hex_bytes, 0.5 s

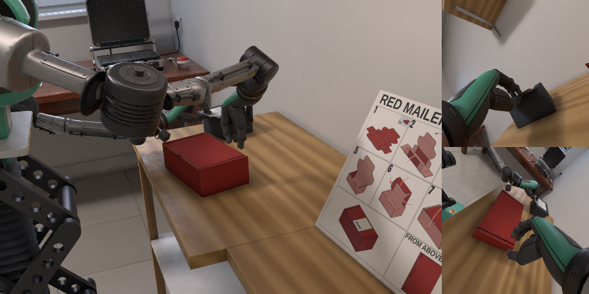R 5 417 1103, 0 100 1, -40 -1 92, 29, tips 15 25 124, 23 68 125, 6 69 125, -10 40 66, -21 39 60. L -84 464 1469, 72 47 51, -38 88 -27, 0, tips 16 -43 123, 24 -56 126, 6 -56 125, -10 -40 62, -21 -40 56. Base. Camera 543, -3 36 93, 100 8 0

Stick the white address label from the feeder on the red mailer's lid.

800800800800800800B378008008008008008008008008008008008008008008007FA75B494800800800FF88008008007FD8107FE8008008008027FB7D07F67FA7E47FF7FE800
